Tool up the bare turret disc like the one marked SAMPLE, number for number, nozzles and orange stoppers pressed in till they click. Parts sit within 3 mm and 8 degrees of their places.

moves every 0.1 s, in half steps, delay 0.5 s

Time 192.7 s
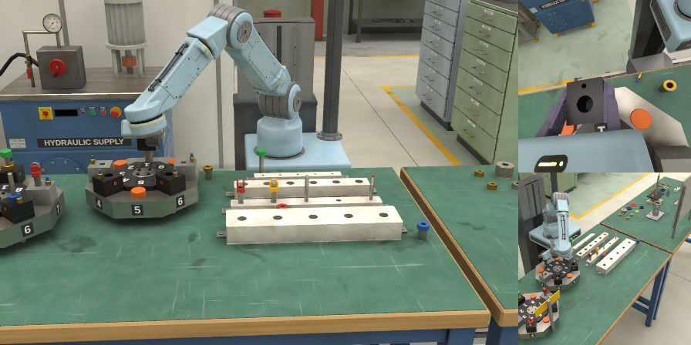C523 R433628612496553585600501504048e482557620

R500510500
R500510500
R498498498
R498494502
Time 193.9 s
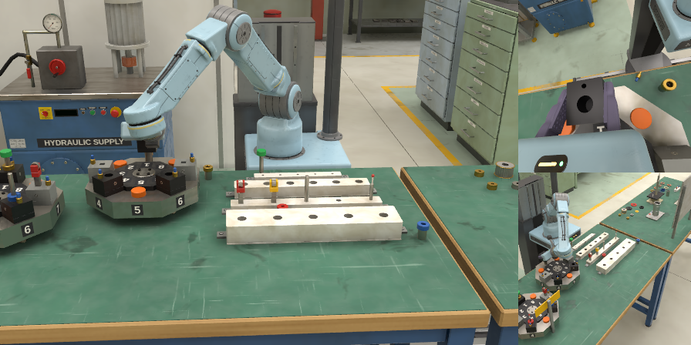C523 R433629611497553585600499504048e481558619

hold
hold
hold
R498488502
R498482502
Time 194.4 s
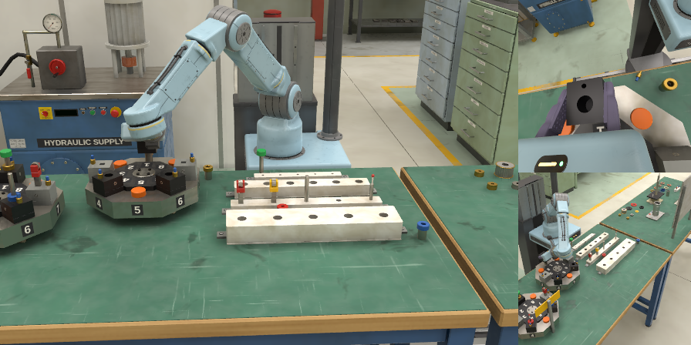C523 R433630611497553585600500504048e481558619

hold
hold
R502496498
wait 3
R500496498
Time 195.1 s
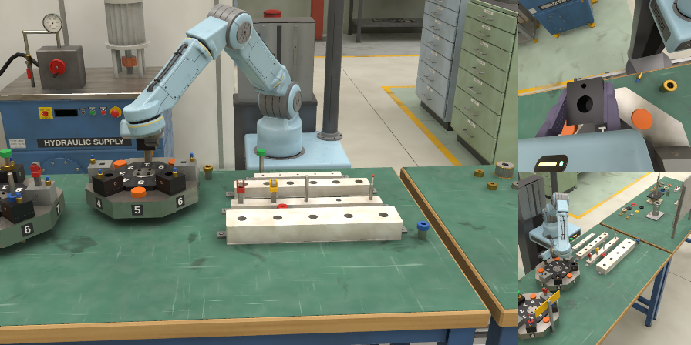C523 R432628612497553585600500504048e481557620

R500494498500498502500
R502494498
hold
R500498500
R500504500
R500508500
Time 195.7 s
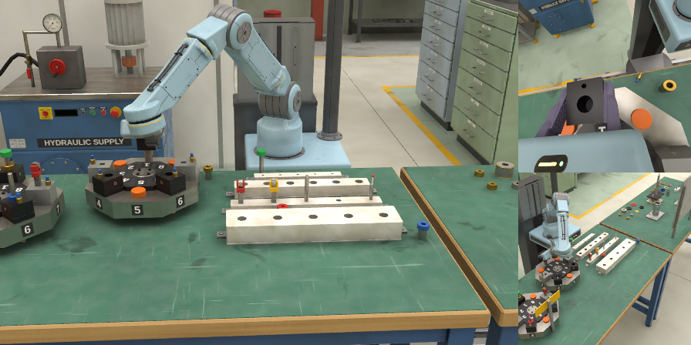C523 R433628612496553585600500504048e482557620

R500508500
R500508500
R500512500
R498512500
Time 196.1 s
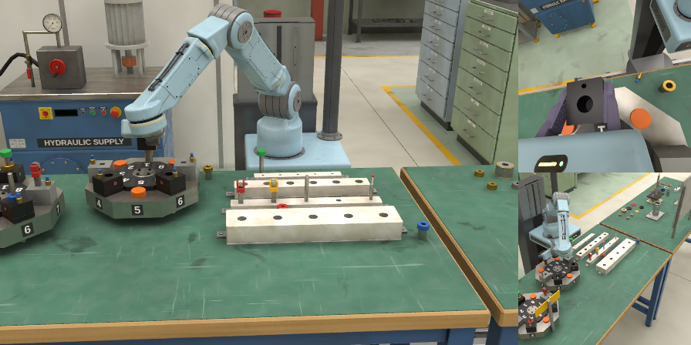C523 R433627611496553585600501505048e482557620

R500506500
R500506500
R500508500502500502500
R500508500
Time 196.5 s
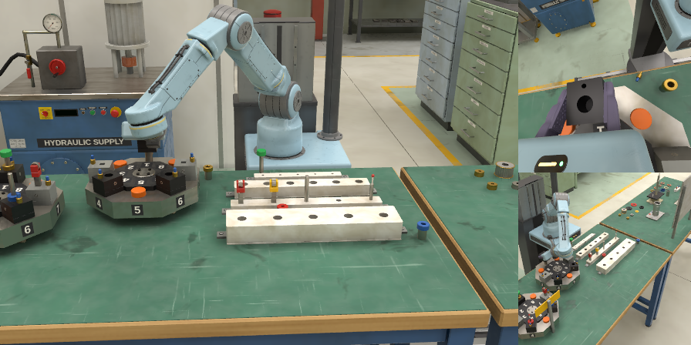C523 R433629611496553585600501505048e482558619

R500508500
R500508502
R500508502
R500508502
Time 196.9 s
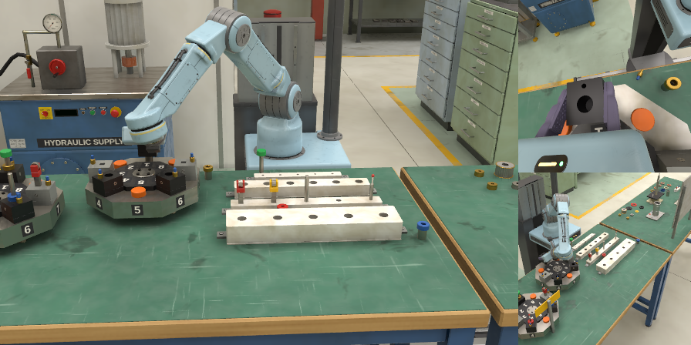C523 R433633611496553585600501505048e481559618

R500508500
R500508500
R500508502
R500506502
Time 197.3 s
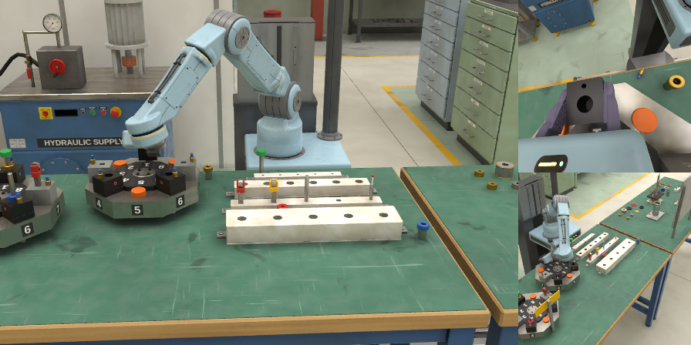C523 R433635611496553585600501505048e480560618

R498504502
R498506500
R498508500
R500498500
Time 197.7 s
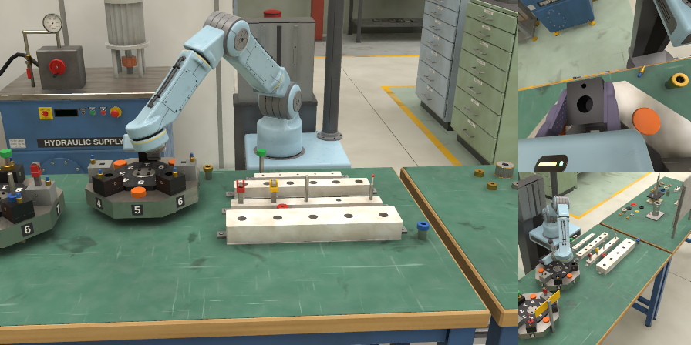C523 R433638611496553585600501505048e479562617

hold
hold
hold
hold
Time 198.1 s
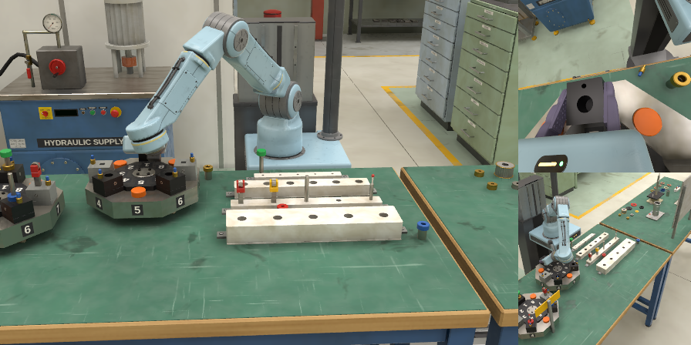C523 R433638611496553585600501505048e479562617

hold
hold
R500502502502500500510
R500502502502500500509
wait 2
R500502500500500500500
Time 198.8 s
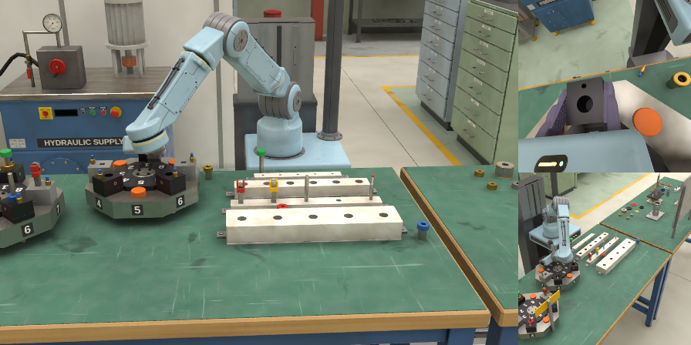C523 R433638611496553585600501505048e479562617

hold
hold
hold
R502500498
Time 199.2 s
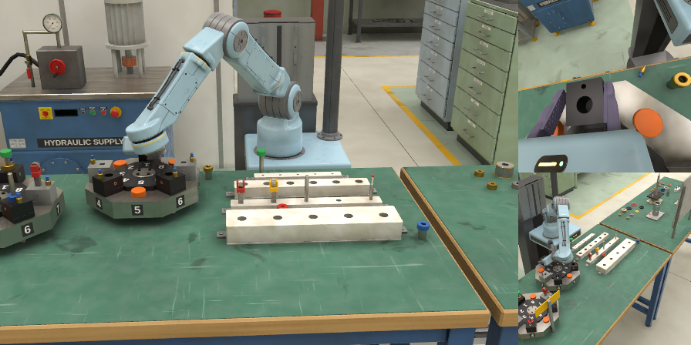C523 R433639612496552585600501505057e479562617

R506496499
R506478501
R502460502498502502500
R504446502493508511500
R508446505486514523483
R513470509476526536500
R515504512469538545500
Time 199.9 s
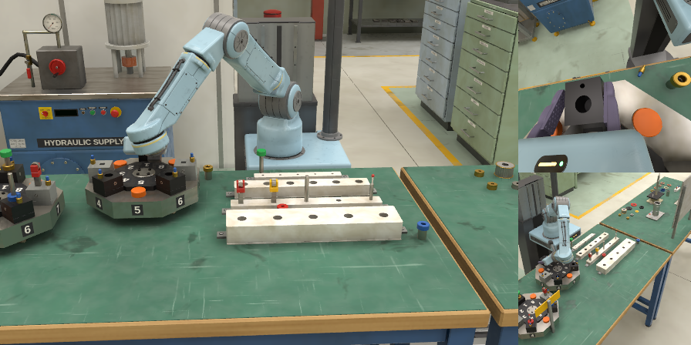C523 R434638612496552585600501505057e480561617

R517520510465546549500
R519522510463550548500
R519522512463554546500
R519522510463558542500
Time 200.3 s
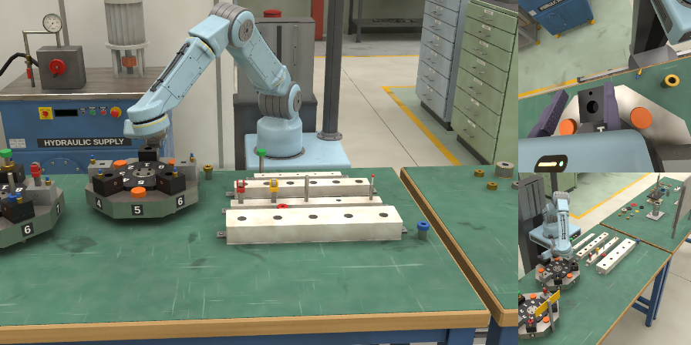C523 R434628612496557582600510499055e483555622

R519522510464560538500
R517522510464560534500
R517522510463564530500
R517520508463566524500
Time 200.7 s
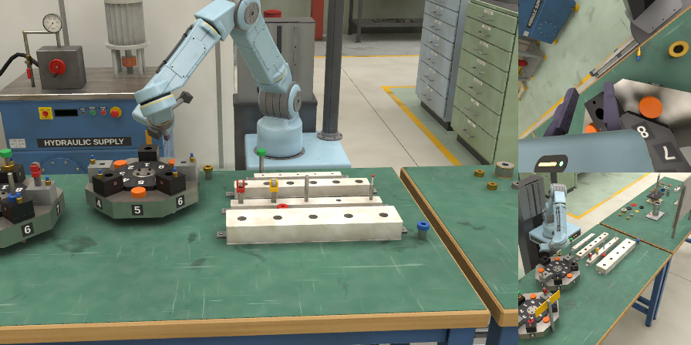C523 R438631615497575567584538462040e487546630

R519524508464568520500
R519530510464566516500
R517536510467562511500
R513538507471558507500
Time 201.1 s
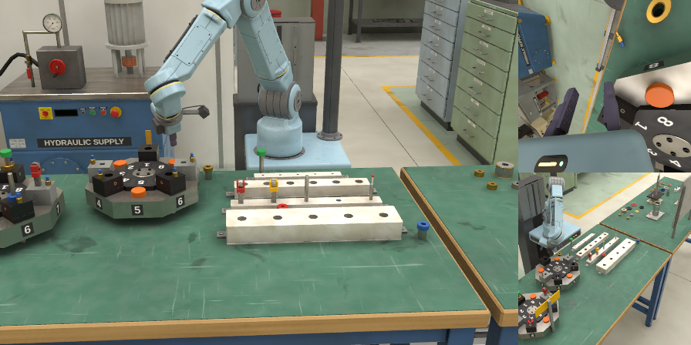C523 R443636617497591542539540417040e492538640

R512534505477546504500
R508524505484532502500
R506514503488520501500
R504510500492512499500
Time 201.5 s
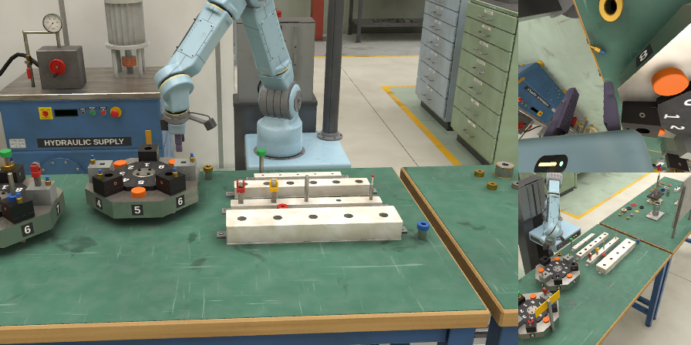C523 R446641619498598519492519402040e495535645

R502506500496508500500
hold
hold
hold
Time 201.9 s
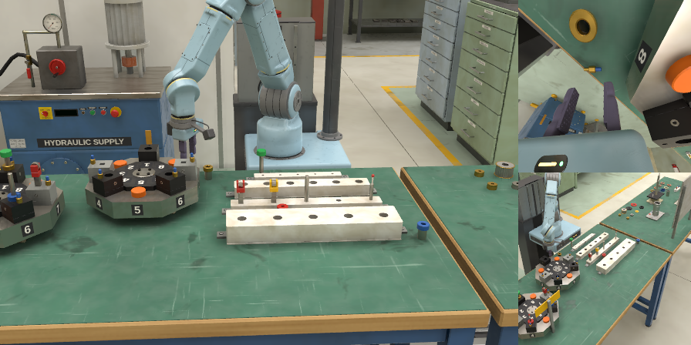C523 R449649620498600501456500410040e493534648

hold
R500500500500508498500
R502504500502516496500
R502526500502512496500
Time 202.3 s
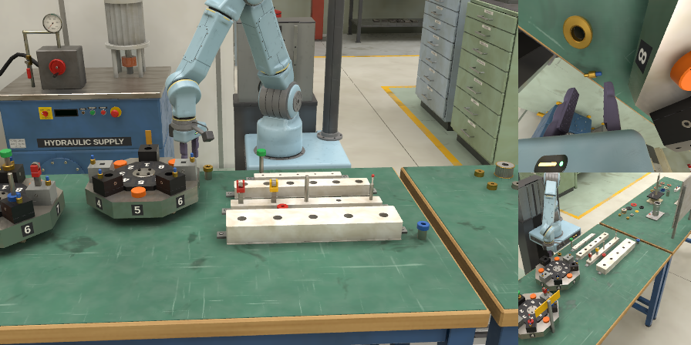C523 R449650620498600499452498413040e493534648

R500546500
R498544500500502500500
R500528500
R504516504
R505508507
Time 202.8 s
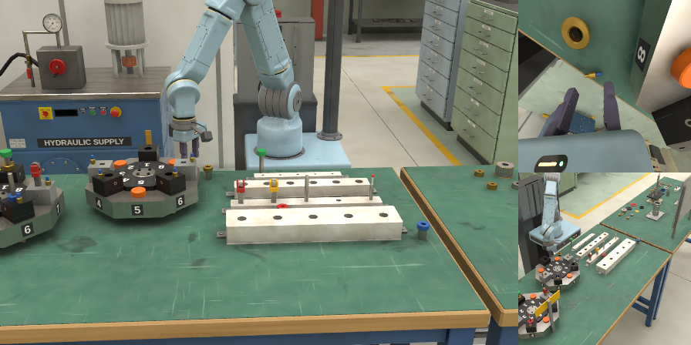C523 R449650620499600499446499416040e493534647

hold
hold
R498500500500500500478
hold
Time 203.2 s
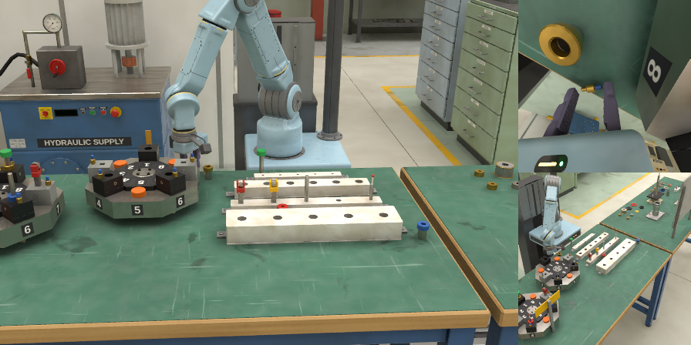C523 R449659620500600500444500417040e488538642

R500500500
hold
hold
hold
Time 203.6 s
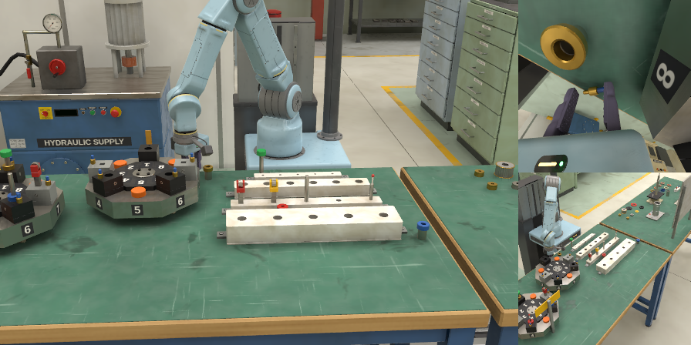C523 R450660621500600500444500417040e488538642

hold
hold
R500482500
R502462496
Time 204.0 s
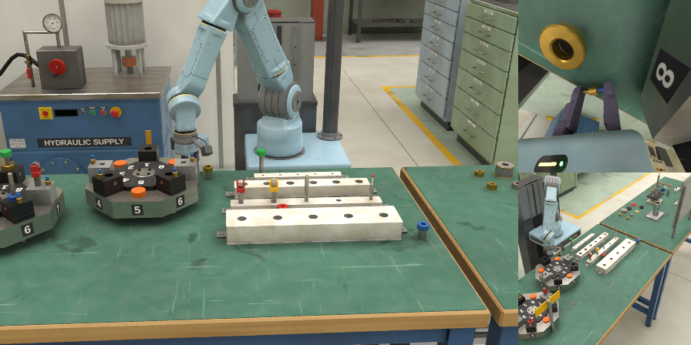C523 R450660621500600500444500417030e488538642

R504442480
R508430463500498500500
R512420441
R514420425500498500500
R515426409500496500500e522496498
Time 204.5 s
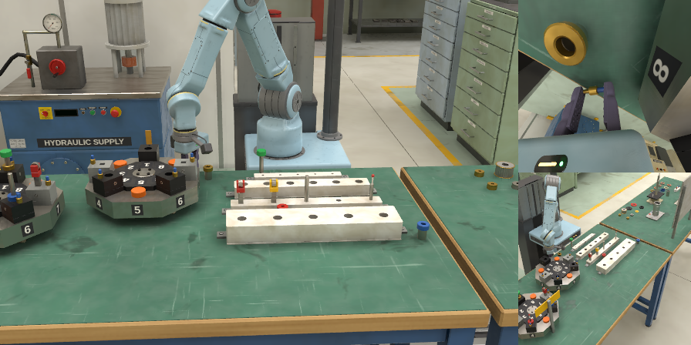C523 R450657621500600500444500417030e489538642

R518436403
R519444395500496500500
R521454392
R520474387498496500500
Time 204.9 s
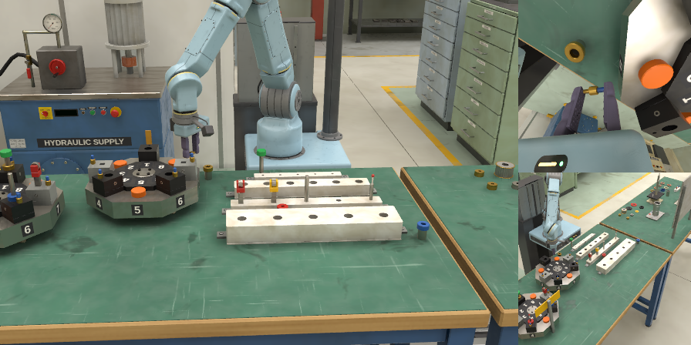C523 R452641611500600500445500416030e498533647

R520500385498496500500
R520532387500496500500
R519556397500496500500
R518572407
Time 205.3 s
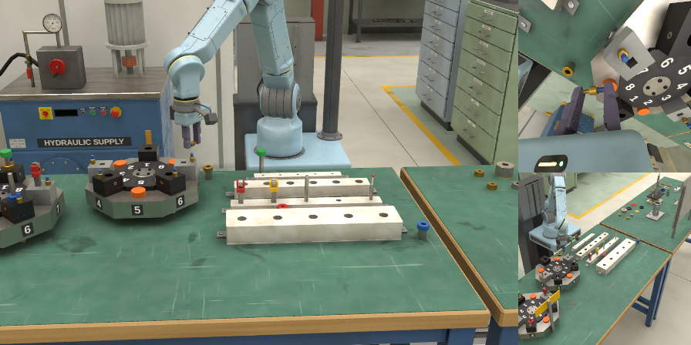C523 R456627589500600500448500415030e502533644

R517582417498498500500
R513586431498496500500
R507582448
R503568468
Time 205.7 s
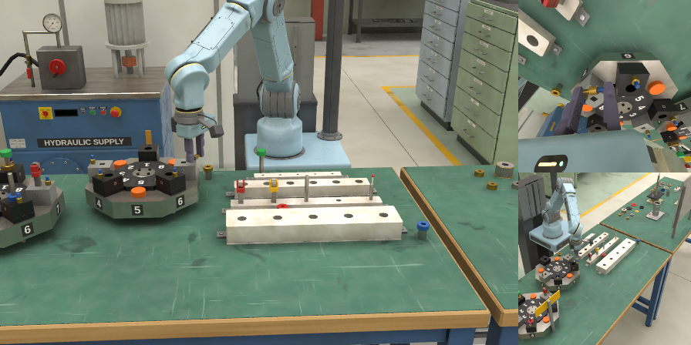C523 R461631563500600500450500413030e502546625

R501550486
R500534496
R500526500
hold
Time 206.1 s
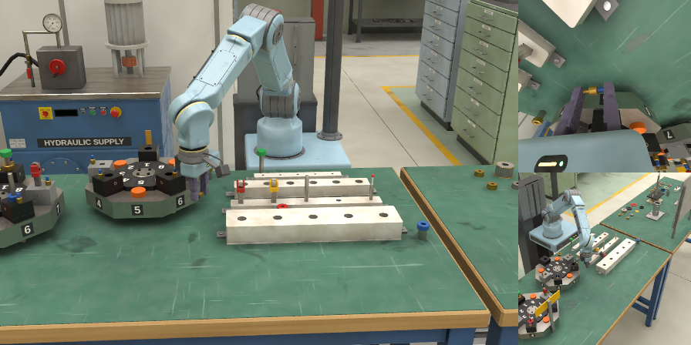C523 R464649547500600500452500412030e501560610

R500504502
hold
hold
hold
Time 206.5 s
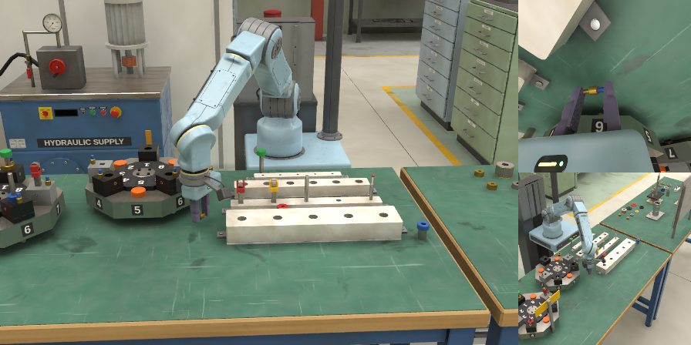C523 R464658545500600499452500412030e500565607

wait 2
R500502500
R500508500
R500512500
R500512500
R500508500
R500506500
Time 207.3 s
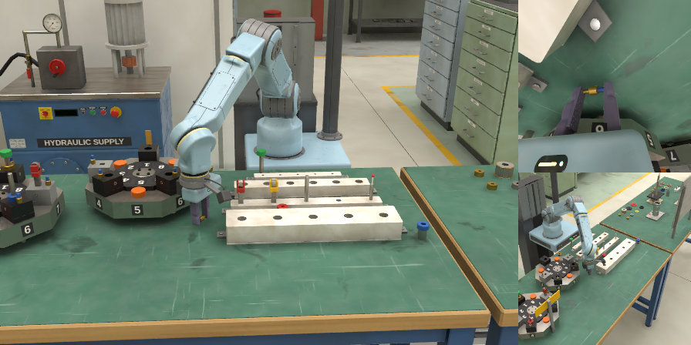C523 R464658546500600499452500412030e500565607

R500500500
hold
hold
hold
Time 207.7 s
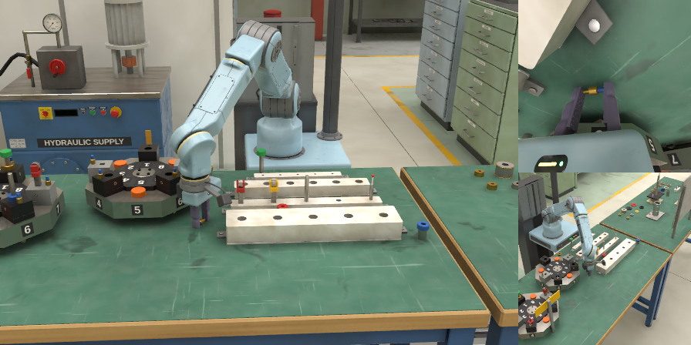C523 R464660546500600499452500412030e500566606

hold
hold
R500500500500500500510
hold
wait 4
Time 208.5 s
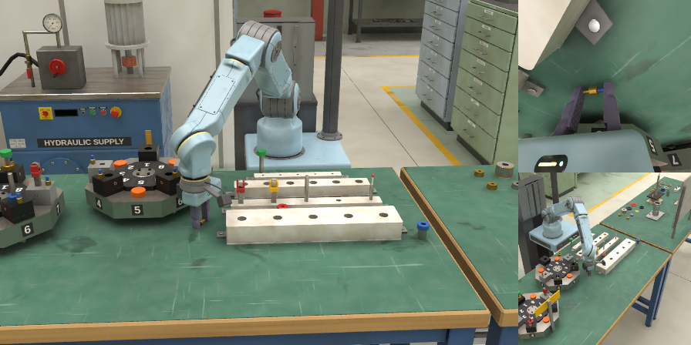C523 R464660546500600499452500412030e500566606

R498500496
R497496494
R496480496
R498462500500504500481
R500456502500522500500
R500462504500544500500
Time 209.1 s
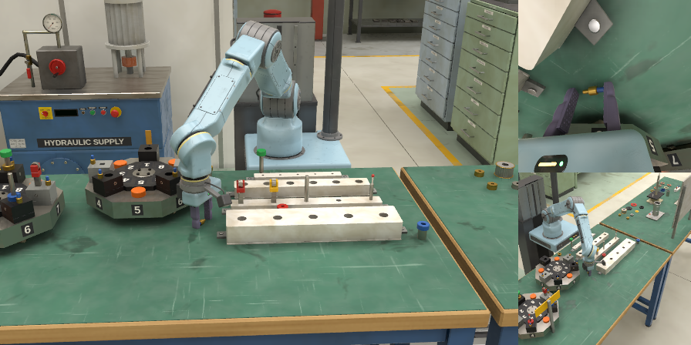C523 R464660546500600499452500412040e500566606

R499476506500564500500
R499492508500578500500
R497502508502582500500
R497502508502582500500
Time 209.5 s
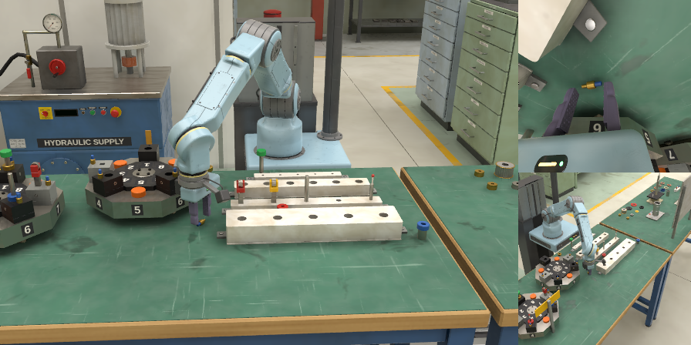C523 R464656545500600499451500413038e500565607

R499500508500582502500
R499502508500580502500
R499500508500574500500
R497500506500566500500
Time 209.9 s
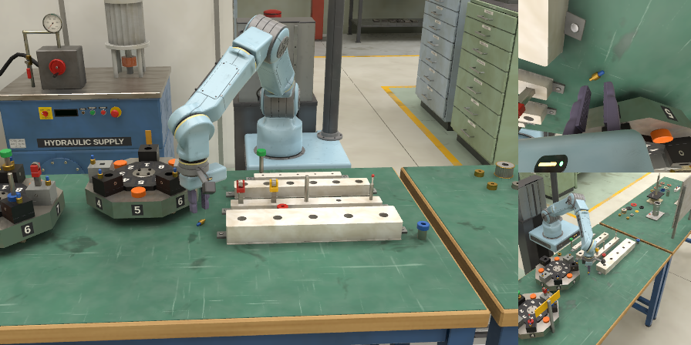C523 R464651546500600499417500444021e505563607

R497500506500550502500
R500502504500536502500
R500500502500524500500
R498500502500516500500
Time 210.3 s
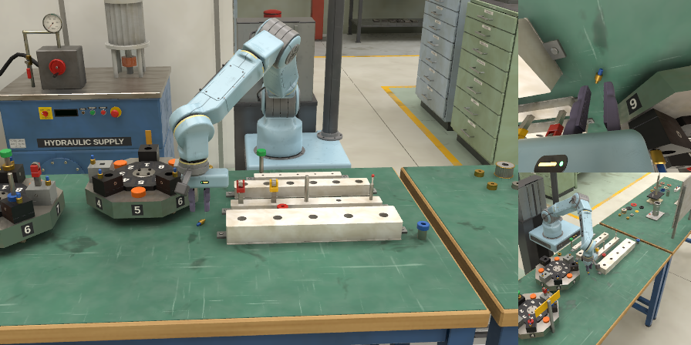C523 R463651548499600501401499510021e513566604

hold
hold
hold
hold
